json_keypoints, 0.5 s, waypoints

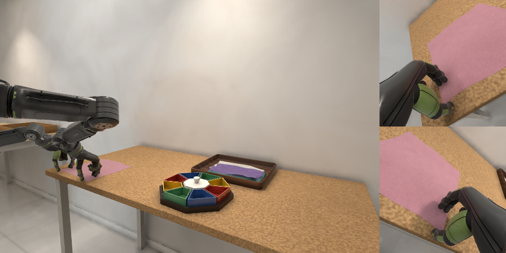R 450 -59 17, 2 5 -100, 100 -4 2, 43, tips 14 18 125, 24 76 126, 6 75 126, -10 40 66, -21 39 60. L 459 150 15, 2 -5 -100, -100 5 -2, 43, tips 15 -18 125, 24 -76 125, 6 -76 125, -10 -40 66, -22 -40 59. Base. Camera -138 -962 386, 84 52 -14, 53 -85 1
{"right": {"points": [447.9, -65.1, 137.1, 418.7, -58.2, 16.7, 481.6, -60.7, 17.8], "thumb": [14.4, 17.8, 124.7], "index": [23.6, 76.0, 125.6], "middle": [6.2, 75.4, 125.6], "ring": [-9.8, 40.2, 66.3], "little": [-21.5, 38.7, 59.6]}, "left": {"points": [457.4, 156.3, 135.2, 428.1, 151.3, 14.9, 490.6, 148.3, 16.0], "thumb": [14.7, -18.3, 124.6], "index": [24.0, -75.8, 125.4], "middle": [6.5, -75.8, 125.2], "ring": [-10.1, -40.0, 66.2], "little": [-21.6, -39.5, 59.2]}, "base": [0.0, 0.0, 0.000]}

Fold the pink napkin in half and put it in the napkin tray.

{"right": {"points": [447.4, -64.6, 131.4, 418.1, -57.7, 11.0, 481.2, -60.2, 12.1], "thumb": [14.6, 17.6, 124.7], "middle": [6.1, 75.5, 125.5], "ring": [-9.9, 40.5, 65.4], "little": [-21.1, 39.1, 59.3]}, "left": {"points": [457.3, 156.6, 131.7, 427.7, 151.5, 11.3, 490.6, 148.5, 12.4], "thumb": [15.7, -17.3, 124.4], "index": [24.0, -76.2, 125.3], "middle": [6.4, -76.2, 125.2], "ring": [-10.3, -40.2, 65.3], "little": [-20.9, -39.7, 58.7]}, "base": [0.2, -0.1, 0.000]}
